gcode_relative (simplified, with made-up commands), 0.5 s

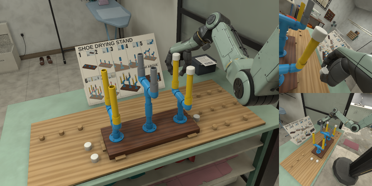R 663 -119 193, 7 6 -100, 80 59 10, 20, tips 19 36 148, 31 75 150, 8 75 149, -14 52 68. Base. Camera -80 436 695, 75 -37 -55, -47 -88 -6

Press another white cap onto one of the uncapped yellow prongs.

G91 G1 X30.9 Y92.3 Z70.1 A0.0 B0.0 C0.0 S4.8
M100 (thumb) 0.9 3.0 0.0
M100 (index) -0.9 -1.2 0.0
M100 (middle) 0.0 -1.4 -0.1
